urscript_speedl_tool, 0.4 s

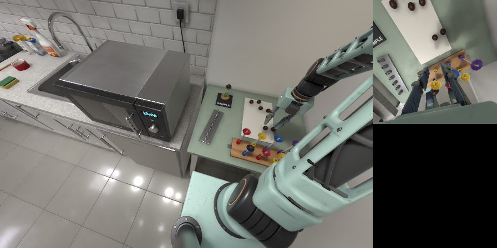R 418 535 344, 0 100 -1, 86 0 -51, 38. Camera 722, 0 85 53, 100 0 0

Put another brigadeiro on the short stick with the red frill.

speedl(in_tool([0.153, 0.040, 0.078, 0.01, 0.01, 0.69]), a=5)
rq_move(184)
